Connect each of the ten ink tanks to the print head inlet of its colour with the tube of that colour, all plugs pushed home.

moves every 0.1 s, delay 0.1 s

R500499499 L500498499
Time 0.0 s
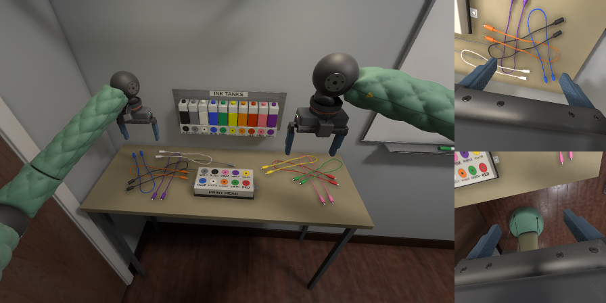C541 R558597367500600500600500495110e669567314 L418627423500600500400500504110e359620322

hold
L502498501501499501500
L503496503503499503500
L505494506506498506500e504492510
L507491509508497507500e503488512
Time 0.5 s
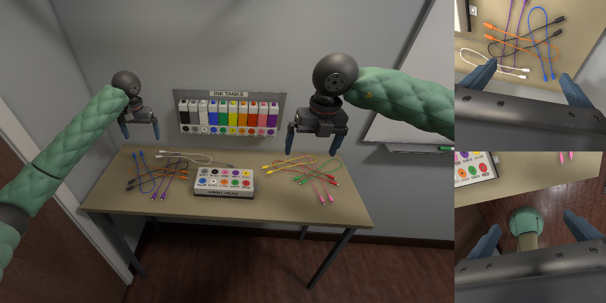C541 R558597367500600500600500496110e669567314 L419626424497600503400497503110e359618323

L509489512510496509500e505487514
L510487514512496510500e505485515
L512484516515495512500e505482516
L512480518517495512500e505480517
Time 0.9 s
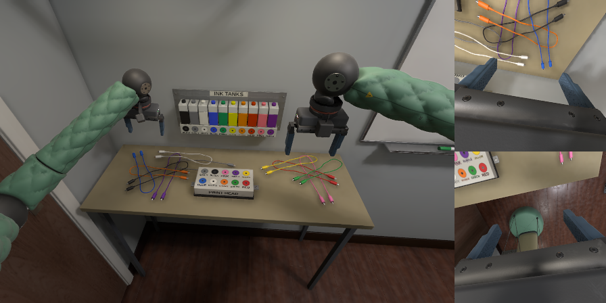C541 R558597367500600500600500496110e669567314 L423622430482597517402483496110e359611328

L514477519520496513500e505478518
L515474519522497512500e504477517
R500498498 L516470518524498512500e504475517
L518466517526499512500e504472517
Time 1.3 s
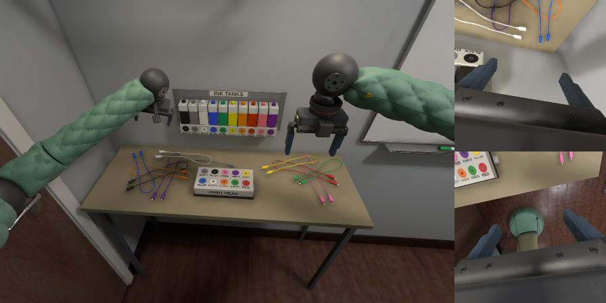C541 R558597367500600500600500496110e669567314 L429613439464583543407468482110e359601334

L520465515527500511500e503470516
L522463512528502510500e504471515
L524462510528505509500e503471513
L526462506527507508500e503471512
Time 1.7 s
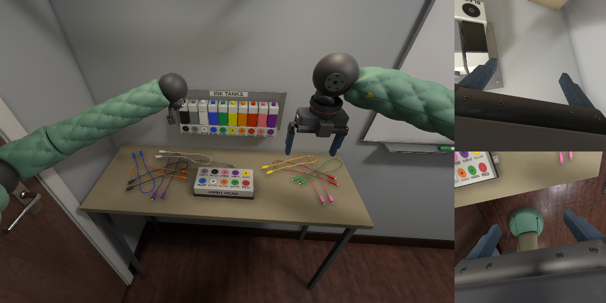C541 R558597367500600500600500496110e669567313 L438598445453553571412463469110e358588339

L527462502527508508500e502470511
L527466497525509507500e503471510
L527468494523511506500e501473507
L526470491522512506500e499473505
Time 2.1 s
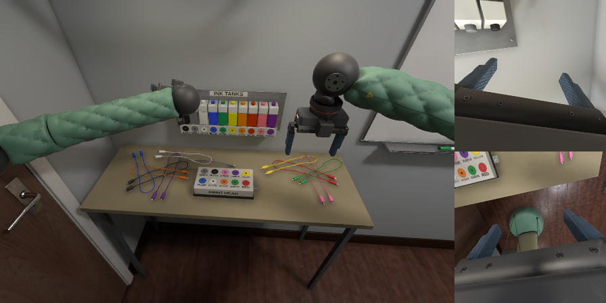C541 R558597367500600500600500496110e669567313 L450583446459516590412466466110e358574342

L525475489520513505500e499474504
L523479488517512504500e501479504
L521482486514512504500e501481503
L519486486512511504500e501481503
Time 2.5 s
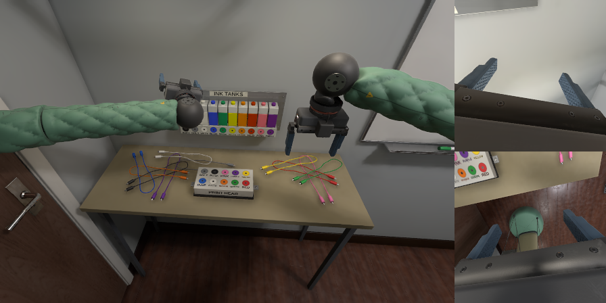C541 R558597367500600500600500496110e669567314 L459575443474491596409468472110e357566343

L516488486510510503500e501485502
L513491488508508502500e501489502
L510493490506507502500e502491502
L506496493504505502500e503496502
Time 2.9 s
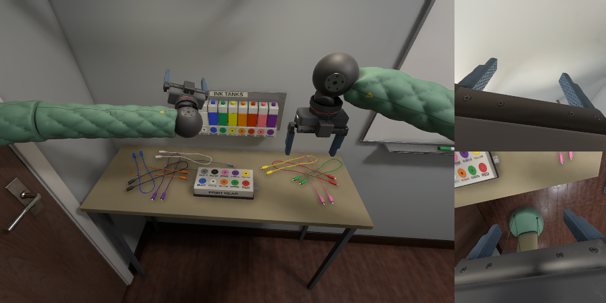C541 R558597367500600500600500496110e669567314 L467570437490474596407467481110e356557343

L503496495503503501500e502496502
L501499497e504501503
hold
hold
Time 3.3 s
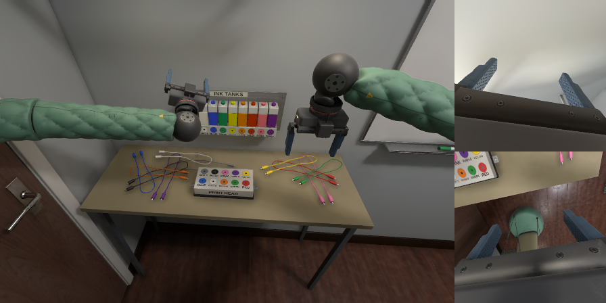C541 R558597367500600500600500496110e669567314 L468569436494471595407466484110e355556343

hold
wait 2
L499498498
L499497497
hold
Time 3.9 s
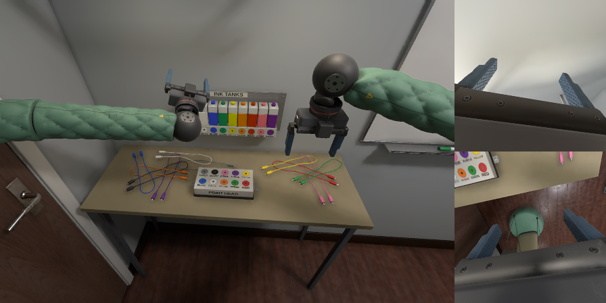C541 R558597367500600500600500496110e669567313 L468569435494471595407466484110e355557342

hold
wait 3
L502500498500501501500
L505501498500502502500
L507502498500502503500e506509504
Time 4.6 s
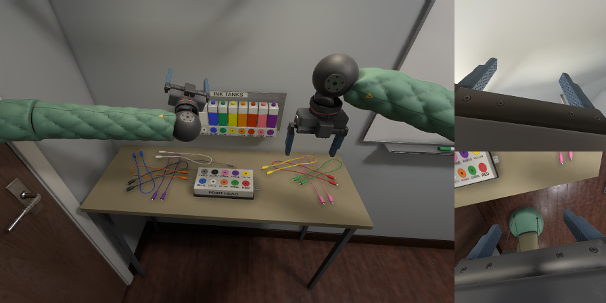C541 R558597367500600500600500496110e669567313 L469569435495471596407465485110e355557343

L510503498500502503500e505512504
L513505497500503504500e507512505
L515506496501504505500e507511505
L517507495501505506500e507516504
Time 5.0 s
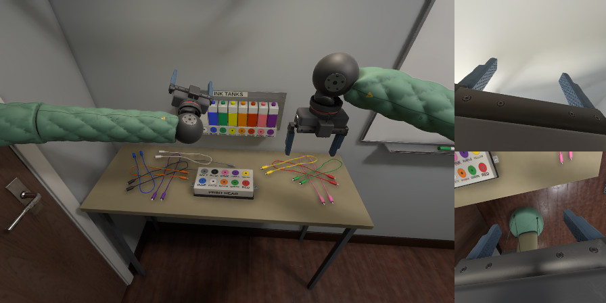C541 R558597367500600500600500496110e669567314 L473571435499471596409461488110e356559343

L520508495501506507500e508519504
L521509494501506507500e508518504
L523512492501506508500e508519504
L526512491502507509500e509521504
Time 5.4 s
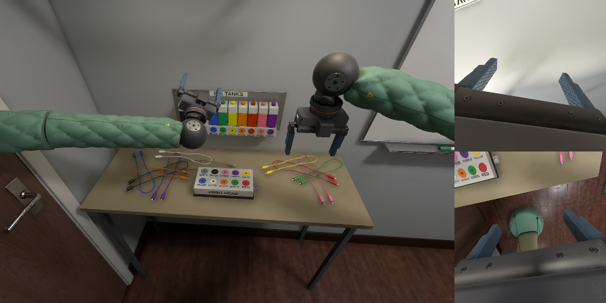C541 R558597367500600500600500496110e669567314 L483576433511470595413452495110e359567344

L528513490502507510500e510523504
L529513489503507510500e510526503
L530514487503508511500e511527502
L531516485504508512500e511529501
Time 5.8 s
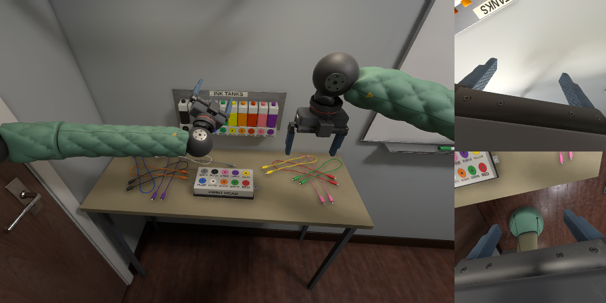C541 R558597367500600500600500496110e669567314 L495582429525470592421439501110e362577345

L531515483505509512500e512530500
L533518481506509512500e511532499
L532517480507509512500e512532498
L533518478507509513500e512535496
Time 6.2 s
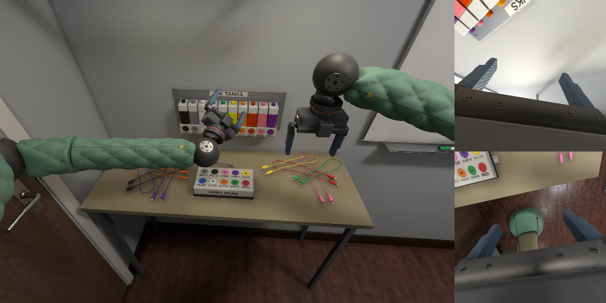C541 R558597367500600500600500496110e669567314 L507588423539469587431427505110e365586344

L532519476508508513500e512536494
L531519475509508513500e513536493
L531520473510508514500e513537491
L531521471511508514500e513539490
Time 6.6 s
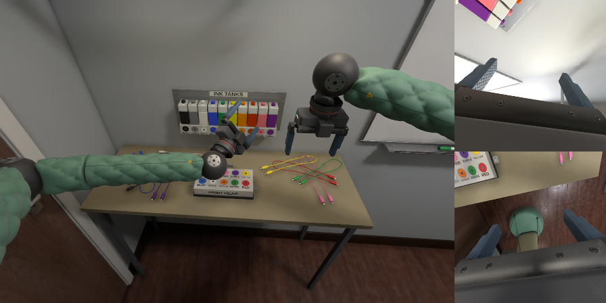C541 R558597367500600500600500495110e669567314 L521597414555469578447415504110e369600342

L529521470512508514500e513539488
L527522470513508514500e513539485
L526522469513507513500e513538484
L526524467514507513500e514539482
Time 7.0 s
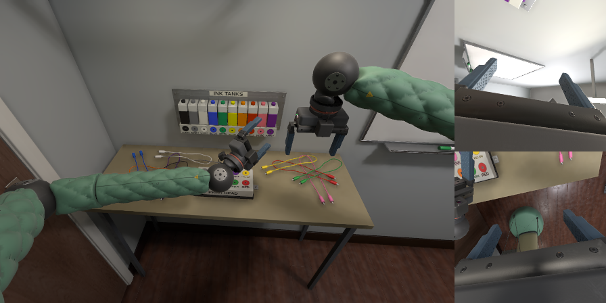C541 R558597367500600500600500496110e669567314 L535608401571470564469405491110e375620335

L523524468515507513500e514539480
L522525467515506513500e514539477
L520526467515505513500e514538475
L518527468516505513500e514537473
